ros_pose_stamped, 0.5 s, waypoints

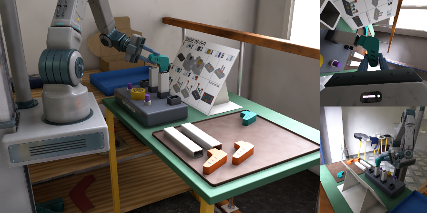R 433 237 243, 68 -65 -33, 37 -8 93, 29. Base. Camera 37 -1063 560, 28 89 -36, 95 -31 -2
pose: {position: {x: 0.4329, y: 0.2375, z: 0.2426}, orientation: {x: 0.714, y: 0.392, z: 0.173, w: 0.553}}
gripper: {position: 0.0292}
base: {forward: 0.0000, left: 0.0000, turn_left: 0.000}

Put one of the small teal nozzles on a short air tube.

pose: {position: {x: 0.4319, y: 0.2370, z: 0.2340}, orientation: {x: 0.711, y: 0.395, z: 0.169, w: 0.557}}
gripper: {position: 0.0173}
